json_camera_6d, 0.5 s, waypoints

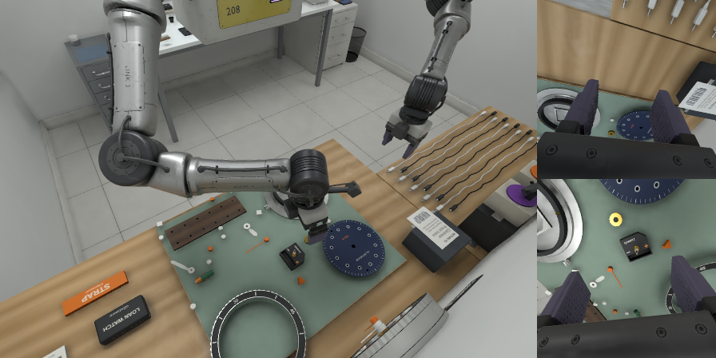R 89 95 672, 8 59 80, 35 74 -58, 94. L 374 -96 826, -2 64 76, 63 60 -49, 60. Base. Camera 756, 2 -64 -77
{"right": {"position": [0.089, 0.095, 0.672], "rotation": [0.935, -0.326, 0.144, 0.346, 0.738, -0.579], "gripper": 0.094}, "left": {"position": [0.374, -0.096, 0.826], "rotation": [0.777, -0.473, 0.416, 0.629, 0.602, -0.492], "gripper": 0.060}, "base": [0.000, 0.000, 0.000]}

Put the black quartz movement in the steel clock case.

{"right": {"position": [0.062, 0.109, 0.687], "rotation": [0.849, -0.396, 0.351, 0.529, 0.657, -0.537], "gripper": 0.094}, "left": {"position": [0.374, -0.096, 0.826], "rotation": [0.777, -0.473, 0.415, 0.629, 0.602, -0.492], "gripper": 0.060}, "base": [0.000, 0.000, 0.000]}
